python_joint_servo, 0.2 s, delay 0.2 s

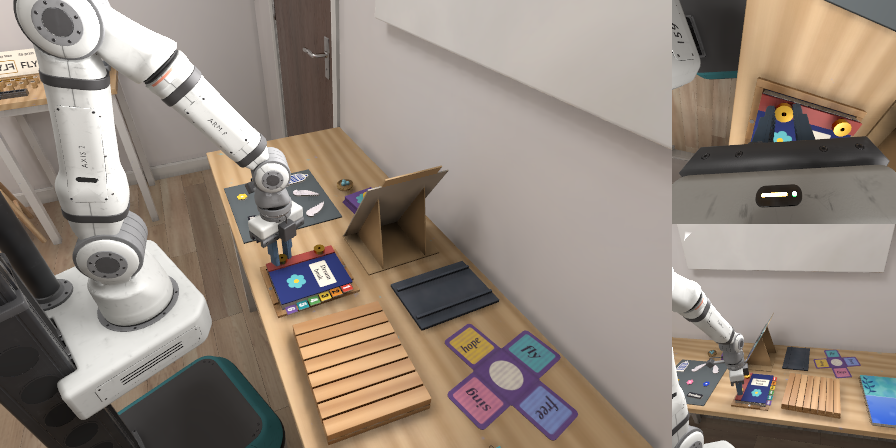R joints 28 5 140 0 35 60, 338 -148 50, 0 0 -100, 100 3 0, 23. Torso joints 392. Base. Camera -20 -723 669, 53 58 -62, 73 -69 -2
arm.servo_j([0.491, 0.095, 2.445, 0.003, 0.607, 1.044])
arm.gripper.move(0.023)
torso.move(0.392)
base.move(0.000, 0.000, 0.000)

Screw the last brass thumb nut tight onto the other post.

arm.servo_j([0.491, 0.098, 2.446, -0.008, 0.605, 1.897])
arm.gripper.move(0.000)
